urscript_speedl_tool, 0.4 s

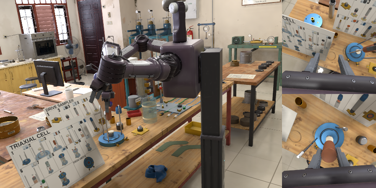R -254 538 1534, -7 100 0, 5 1 100, 37. L -273 385 1281, -46 87 19, 38 0 92, 50. Base. Camera 759, -2 28 96, 100 8 0

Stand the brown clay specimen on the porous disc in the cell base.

speedl(in_tool([-0.011, 0.000, 0.155, -0.01, 0.02, 0.00]), a=5) # right
rq_move(177) # right
speedl(in_tool([0.000, 0.000, 0.000, 0.00, 0.00, 0.00]), a=5) # left
rq_move(140) # left
set_base([0.000, 0.000, 0.000])
